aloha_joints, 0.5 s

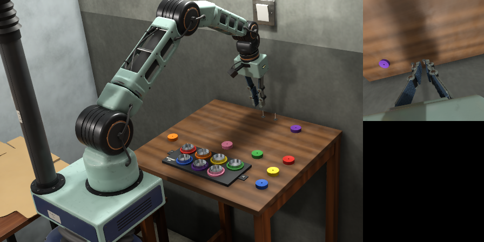R joints 2 52 5 68 -6 48 4, 715 12 74, 21 0 -98, -1 100 0, 14. Torso joints 341. Base. Camera -661 -924 882, 64 61 -46, 65 -76 -11
[0.032, 0.907, 0.092, 1.182, -0.097, 0.844, 0.069, 0.10, 0.341, 0.000, 0.000, 0.000]

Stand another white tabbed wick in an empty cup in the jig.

[0.028, 0.981, 0.089, 1.072, -0.099, 0.853, 0.063, 0.10, 0.341, 0.000, 0.000, 0.000]
